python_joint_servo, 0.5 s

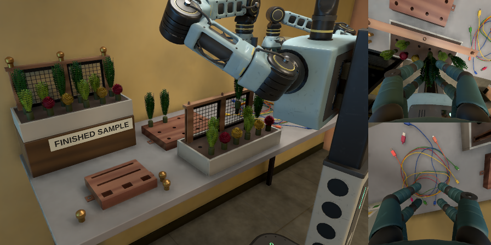R joints 108 82 -86 124 105 -106 -21, 363 -320 249, -1 1 -100, 42 91 0, 30, tips 19 -23 131, 19 23 131, -19 23 131, -19 -24 131. L joints 121 30 -84 123 -56 93 10, 285 45 299, 0 0 -100, 9 -100 0, 22, tips 19 19 131, 19 -19 131, -19 -19 131, -19 19 131. Torso joints 669. Base. Camera -248 900 552, 63 -66 -41, -73 -69 0
right.servo_j([1.877, 1.425, -1.504, 2.161, 1.828, -1.849, -0.365])
right.gripper.move(0.030)
right.move_thumb(0.019, -0.023, 0.131)
right.move_index(0.019, 0.023, 0.131)
right.move_middle(-0.019, 0.023, 0.131)
right.move_ring(-0.019, -0.024, 0.131)
left.servo_j([2.114, 0.525, -1.469, 2.142, -0.979, 1.623, 0.179])
left.gripper.move(0.022)
left.move_thumb(0.019, 0.019, 0.131)
left.move_index(0.019, -0.019, 0.131)
left.move_middle(-0.019, -0.019, 0.131)
left.move_ring(-0.019, 0.019, 0.131)
torso.move(0.669)
base.move(0.000, 0.000, 0.000)

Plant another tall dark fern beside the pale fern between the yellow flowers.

right.servo_j([1.879, 1.425, -1.503, 2.162, 1.829, -1.850, -0.365])
left.servo_j([1.993, 0.534, -1.564, 2.258, -1.154, 1.514, 0.235])
left.gripper.move(0.007)
left.move_thumb(0.019, 0.015, 0.130)
left.move_index(0.019, -0.013, 0.130)
left.move_middle(-0.019, -0.013, 0.130)
left.move_ring(-0.019, 0.015, 0.129)
